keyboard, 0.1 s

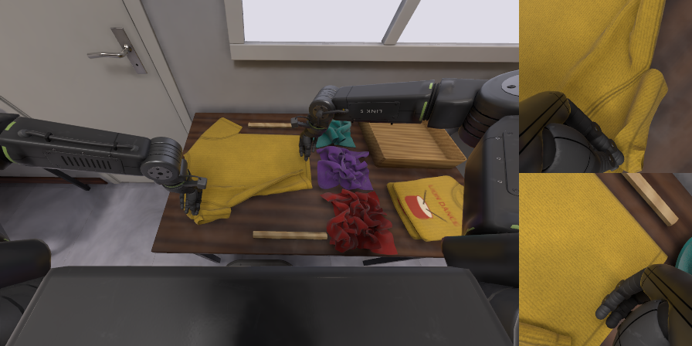R 158 484 373, 2 85 -53, -3 53 85, 27, tips 12 20 104, 18 60 105, 3 60 105, -10 60 102, -24 62 92. L -185 478 167, -7 77 -64, -9 -64 -76, 0, tips 11 -40 104, 18 -39 104, 5 -47 108, -11 -38 102, -23 -40 91. Base. Head 0 58. Camera 1310, 0 85 53, 100 0 0

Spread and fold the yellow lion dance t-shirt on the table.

R> a2 f1 s4 i2 q1 z6
